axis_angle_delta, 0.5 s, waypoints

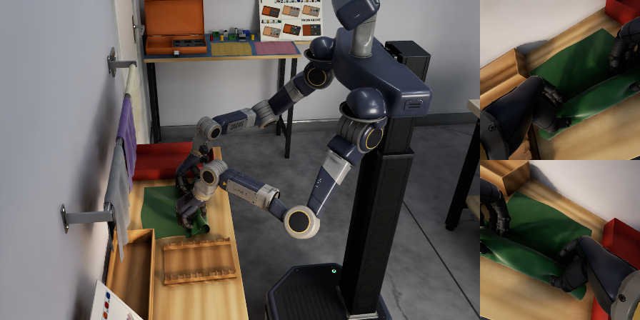R 548 -76 28, -21 23 -95, 98 -1 -21, 30, tips 15 18 124, 21 58 124, 4 66 125, -12 61 122, -27 60 109. L 549 72 28, -21 -22 -95, -98 1 21, 29, tips 16 -14 125, 21 -55 124, 4 -62 126, -13 -64 121, -28 -55 109. Base. Camera 557 1322 1057, -11 -83 -54, -99 12 1

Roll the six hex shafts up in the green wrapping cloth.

right position: 0.8 0.1 0.9; rotation: 0.02 1.00 0.01 21.3; gripper: 1.2; thumb: 0.0 1.2 -0.1; index: 0.0 -0.6 0.0; middle: 0.0 -0.8 -0.1; ring: 0.0 -0.1 0.0; little: 0.0 -0.4 0.0
left position: 0.9 0.0 0.9; rotation: 0.02 1.00 0.01 21.4; gripper: 0.8; thumb: 0.0 -1.3 -0.1; index: 0.0 0.7 0.0; middle: 0.1 1.0 -0.1; ring: 0.0 0.0 0.0; little: 0.0 0.6 0.0
base: 0.0 0.0 0.0
